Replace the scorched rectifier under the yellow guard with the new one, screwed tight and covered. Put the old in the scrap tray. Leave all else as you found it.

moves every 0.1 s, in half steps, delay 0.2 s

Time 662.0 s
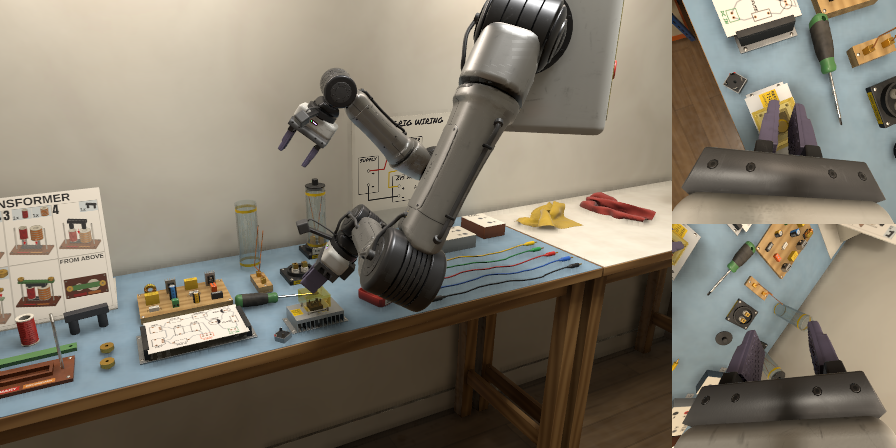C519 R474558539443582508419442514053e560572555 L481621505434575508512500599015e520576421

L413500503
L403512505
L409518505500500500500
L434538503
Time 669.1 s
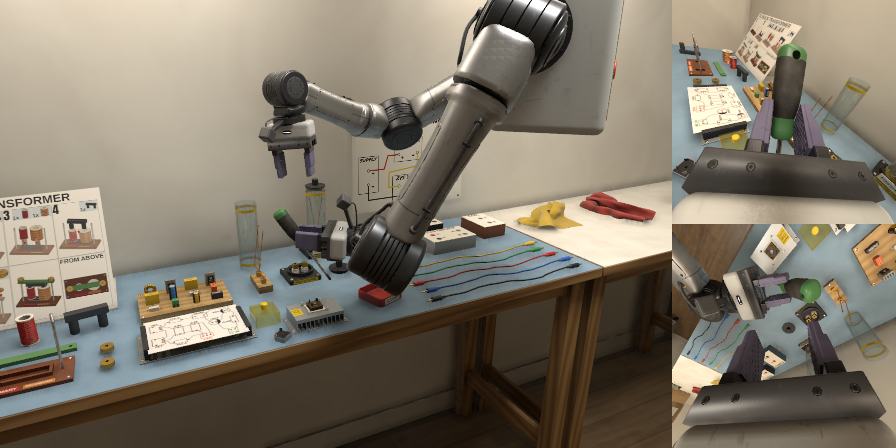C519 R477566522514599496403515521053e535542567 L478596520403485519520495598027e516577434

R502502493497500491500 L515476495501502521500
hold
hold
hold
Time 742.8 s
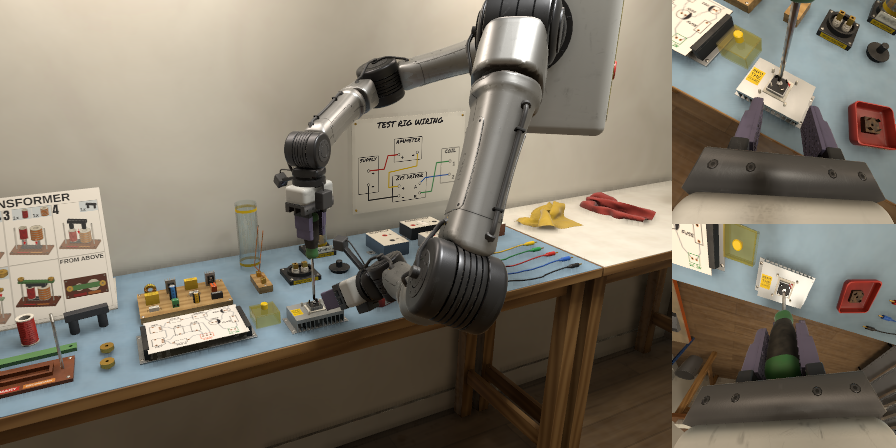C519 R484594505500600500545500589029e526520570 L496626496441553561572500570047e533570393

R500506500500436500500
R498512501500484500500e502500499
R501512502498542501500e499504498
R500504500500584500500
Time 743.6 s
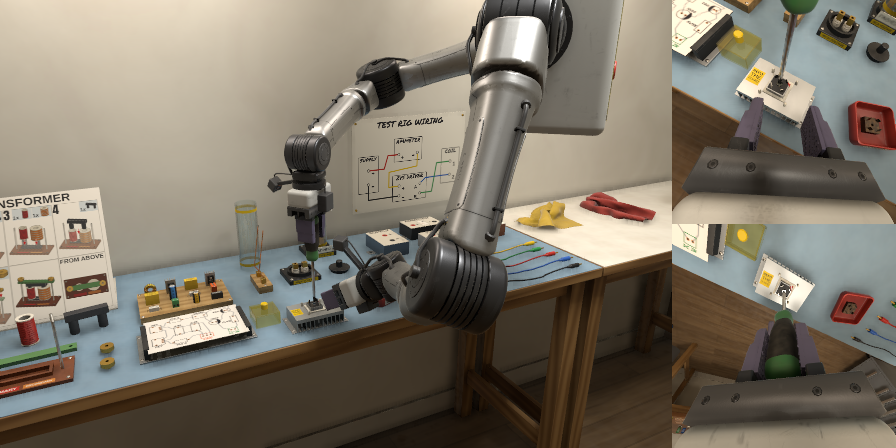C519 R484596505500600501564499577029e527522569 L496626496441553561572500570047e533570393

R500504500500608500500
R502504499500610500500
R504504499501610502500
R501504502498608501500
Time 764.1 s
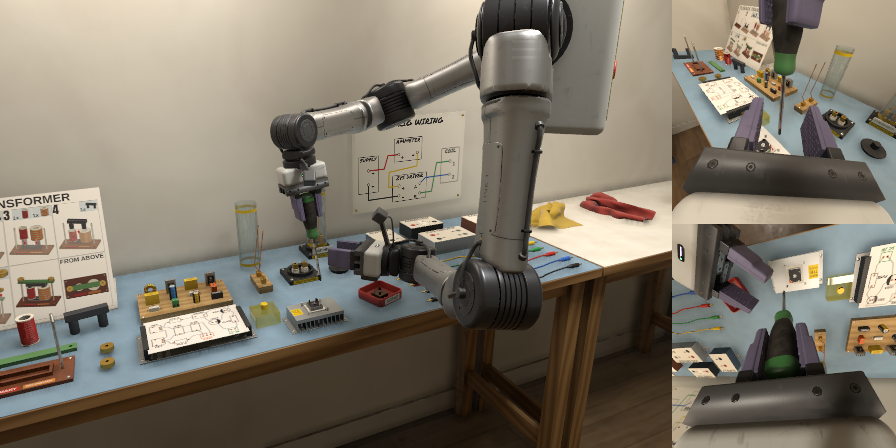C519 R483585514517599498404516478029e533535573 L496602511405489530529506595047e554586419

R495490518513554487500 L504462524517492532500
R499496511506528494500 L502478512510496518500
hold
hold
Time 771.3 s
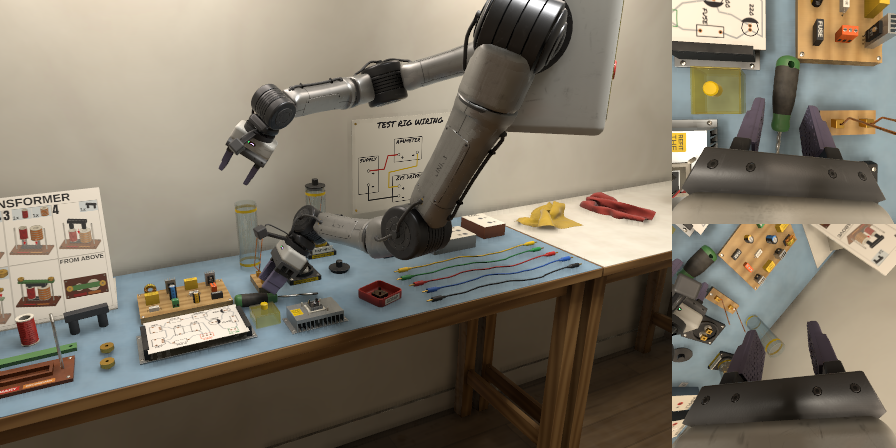C519 R441567535445582517417444502052e529522578 L456629525437576486478499597044e536583466

L502488417499542509500
L502490441500532506500
L501494472499516504500
R501500502 L501500489
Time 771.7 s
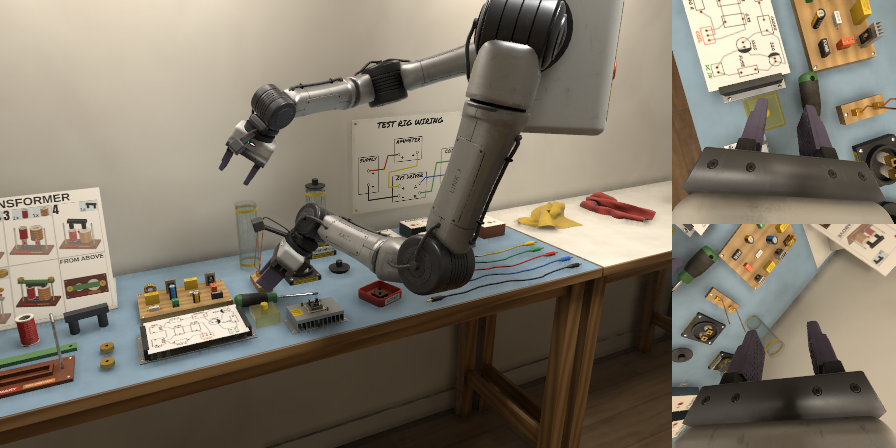C519 R441567535445582517417444502052e529522578 L457623508432573506509500600038e539586441

L500500500500500500500
hold
hold
hold
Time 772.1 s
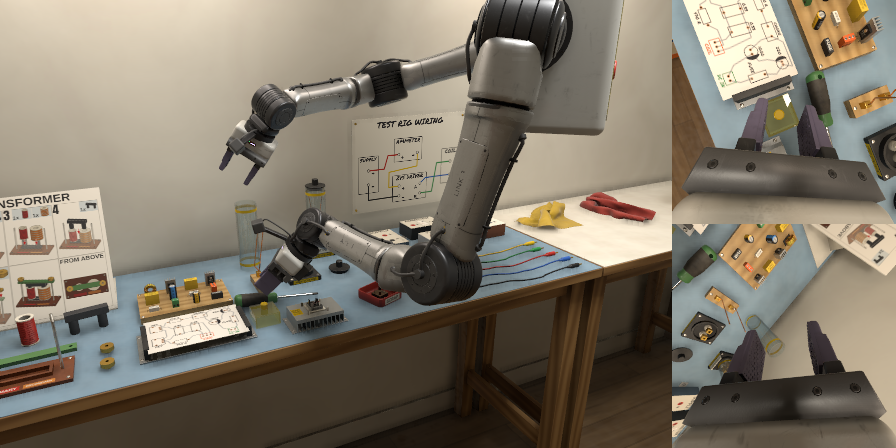C519 R441567535445582517417444502052e529522578 L457623506432573507511500599038e539586439

L485526501500500500494
L475550500
L481550500
L494538500
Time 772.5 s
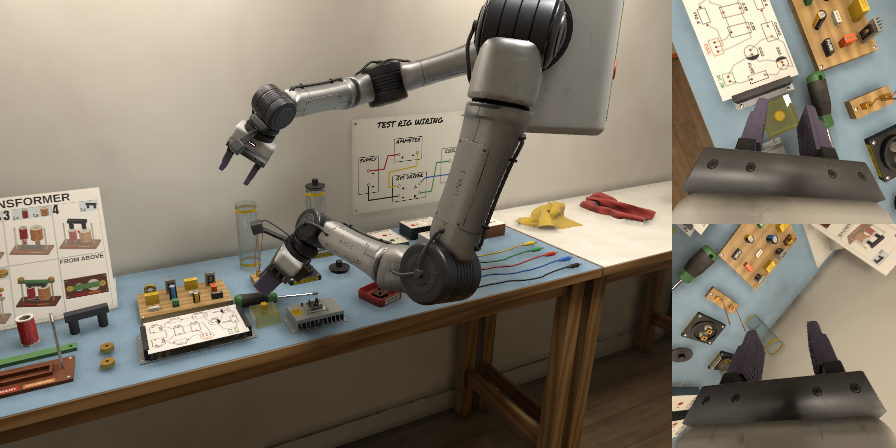C519 R441567535445582517417444502052e529522578 L455627506432573507511500599037e537586440

L500522500
hold
hold
L500500500500500500468
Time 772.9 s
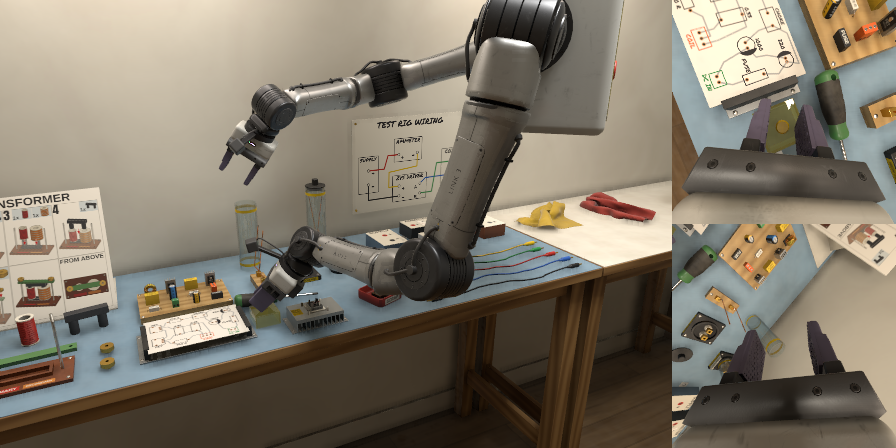C519 R441567535445582517417444502052e529522578 L453633506432573507511500599032e537586441

hold
hold
hold
hold
hold
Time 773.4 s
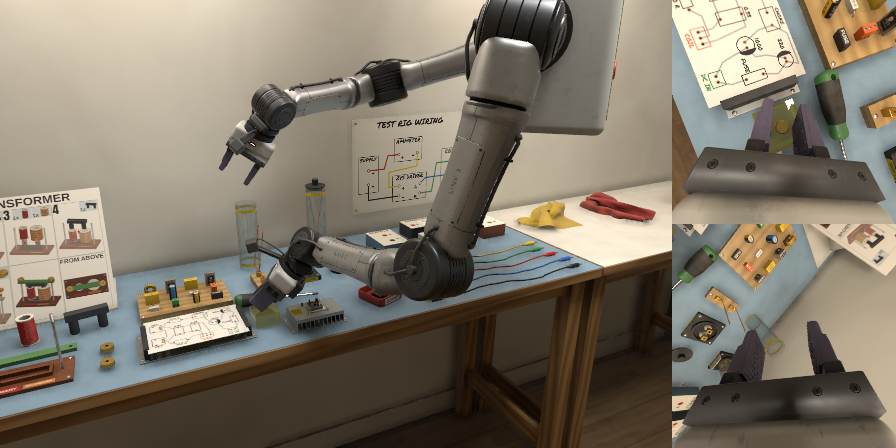C519 R441567535445582517417444502052e529522578 L453633506432573507511500599017e537586441

hold
hold
L500470500e505502496
L502442499e506502492
L515426499
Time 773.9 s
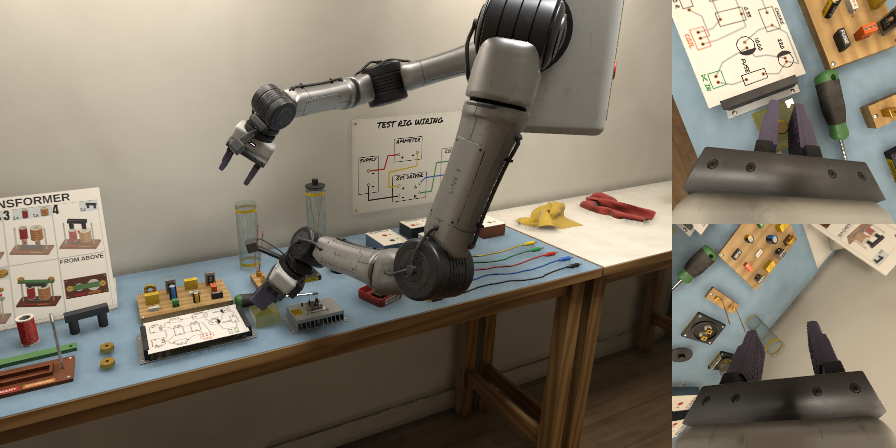C519 R441567535445582517417444502052e529522578 L453633506432573507511500599015e537586441

L534430500
L567458499
L597486500
L611502497e582512479
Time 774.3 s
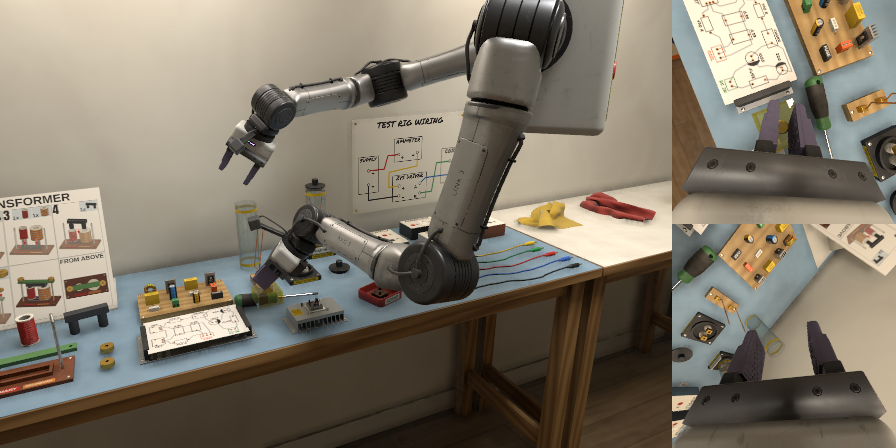C519 R441567535445582517417444502052e529522578 L458618506432573508511500599015e541587437

L601508499
L563524500
L525534500
L504524501
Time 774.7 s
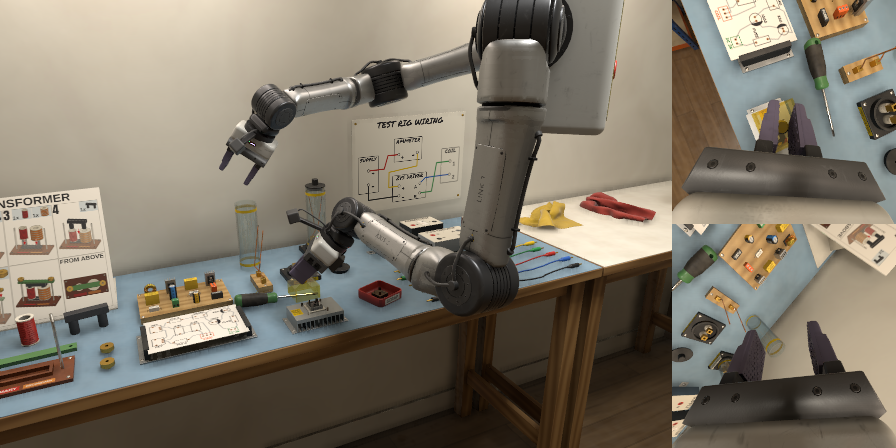C519 R441567535446582517417444502052e529522578 L481620506432573507511500599015e556589434

hold
hold
hold
L499506498
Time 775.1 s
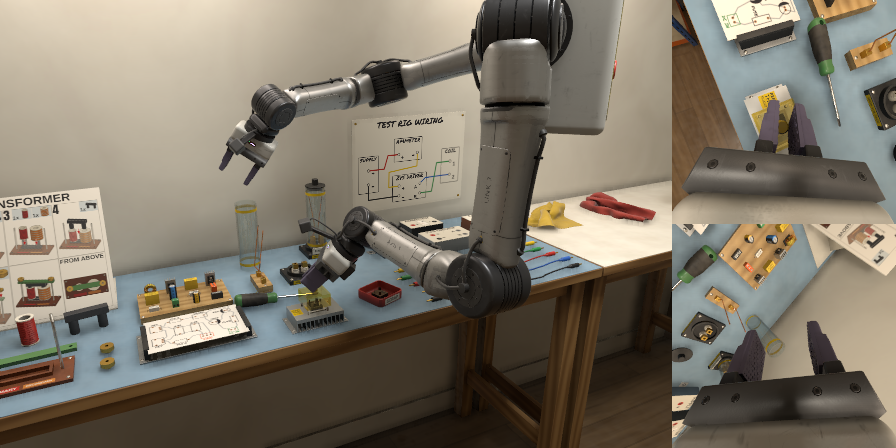C519 R441567535445582517417444502052e529522578 L481623506432573507511500599015e556589433

L499514498
L500516500
L500514500
L500508500
hold
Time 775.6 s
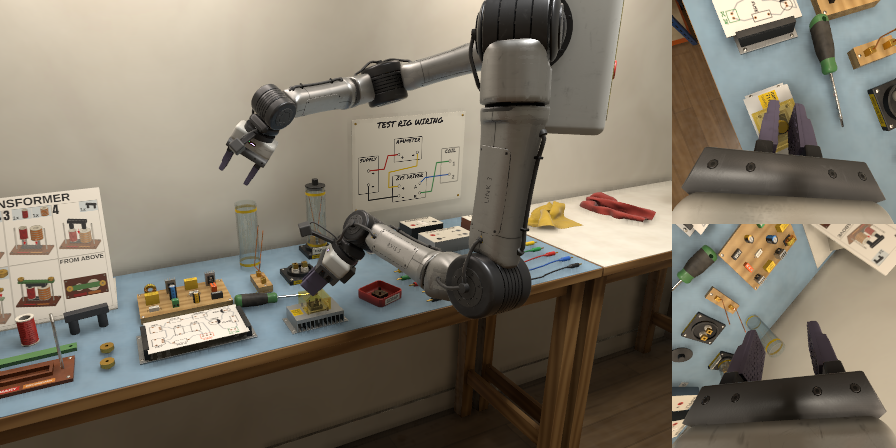C519 R441567535445582517417444502052e529522578 L481625506432573507511500599015e557589433

hold
L502502499500500500525
hold
hold
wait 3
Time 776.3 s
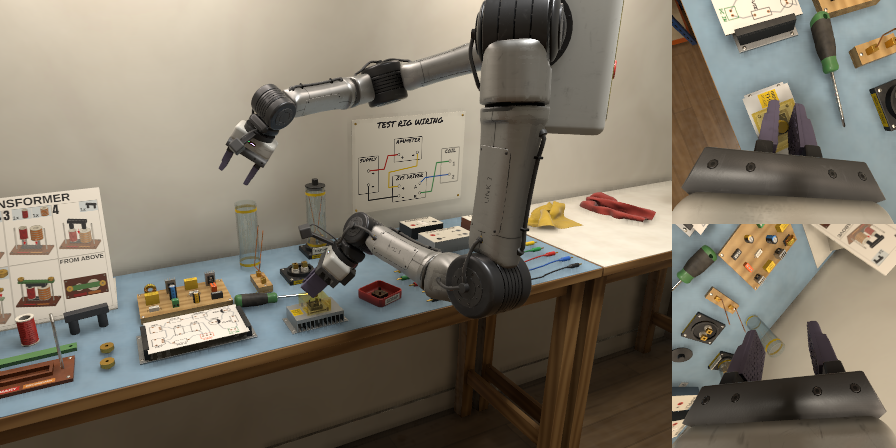C519 R441567535445582517417444502052e529522578 L481626506432573507511500599023e557589433

hold
hold
L500488500
L500466500
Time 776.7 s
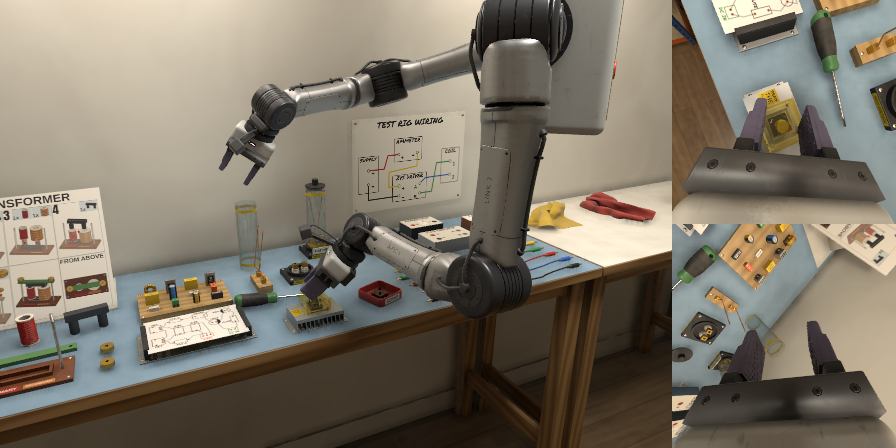C519 R441567535445582517417444502052e529522578 L481626506432573507511500599040e557589433

L505446490499506498500
L517436474499516496500
L529434455498524494500e500488429
L535438446498530494500e498482412
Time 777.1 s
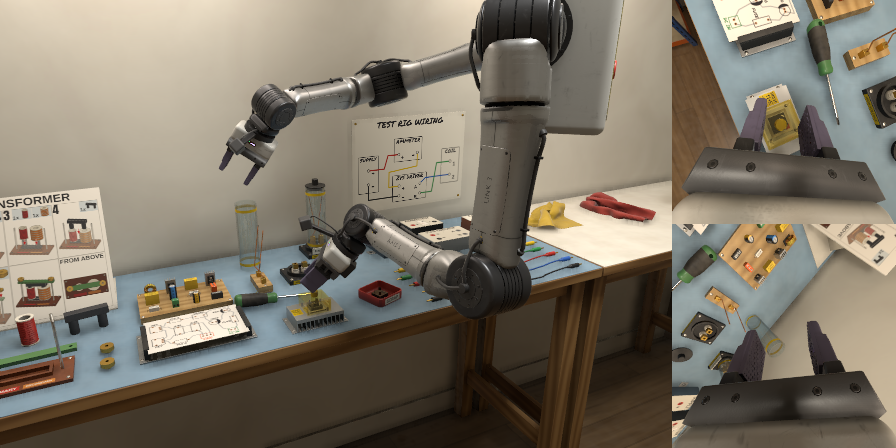C519 R441567535445582517417444502052e529522578 L482618504433573510514500599040e556588428

L532448451498528494500e493478416
L525460462499522496500e491478434
L516474478501514497500e493484458
L508490491
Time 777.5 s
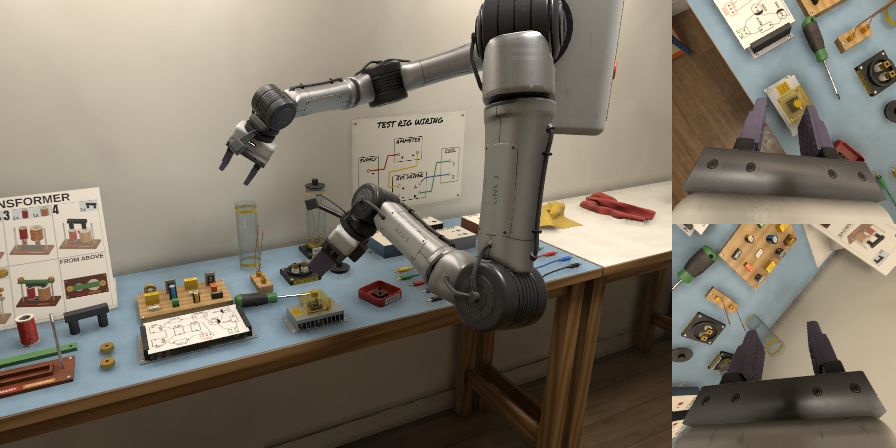C519 R441567535445582517417444502052e529522578 L489605494439576522534501594040e555584411

L502498499500502500500
hold
hold
hold
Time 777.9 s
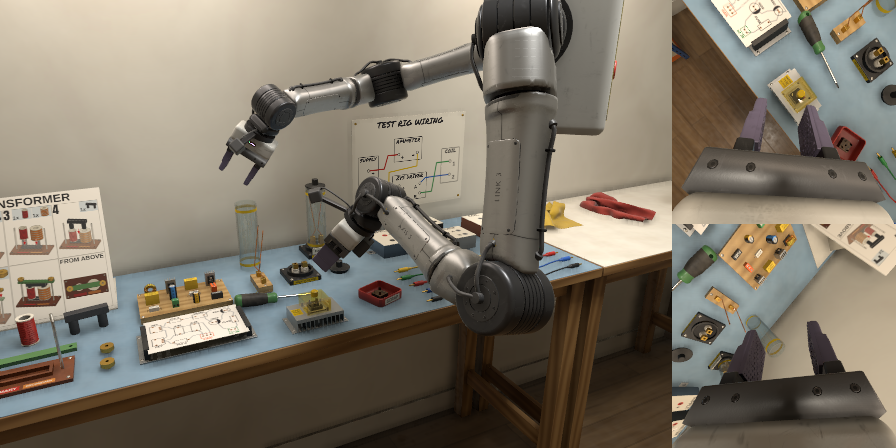C519 R441567535445582517417444502052e529522578 L491603492440576525538500592040e554583409

hold
hold
hold
hold
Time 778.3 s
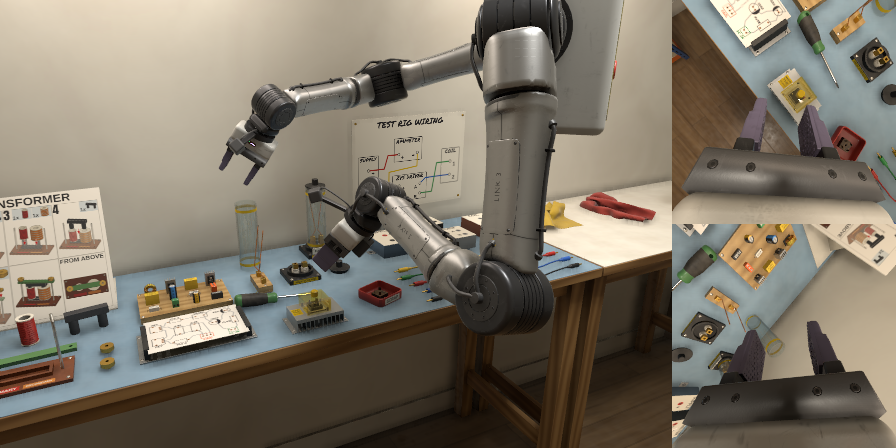C519 R441567535445582517417444502052e529522578 L491603492440576525538500592040e554583409

hold
hold
hold
hold
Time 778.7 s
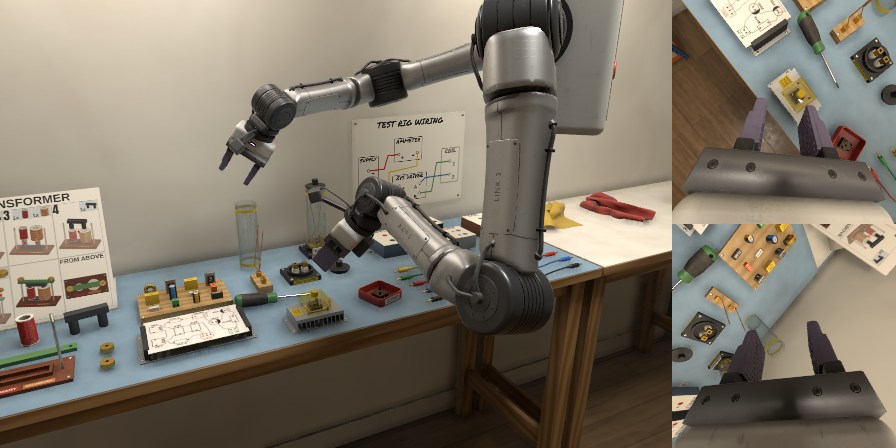C519 R441567535445582517417444502052e529522578 L491603492440576525538500592040e554583409

done
